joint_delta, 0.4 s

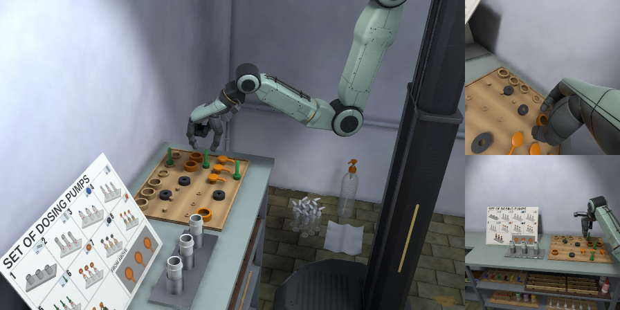R joints -19 3 117 -13 -85 19, 556 134 140, 0 1 -100, 100 -6 0, 22, tips 19 28 149, 20 85 150, 8 52 89, -14 48 79. Torso joints 742. Camera 267 1446 883, 13 -86 -50, -98 -17 4

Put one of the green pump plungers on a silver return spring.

R618477478564563403501t500500500i500500500m500500500r500500500
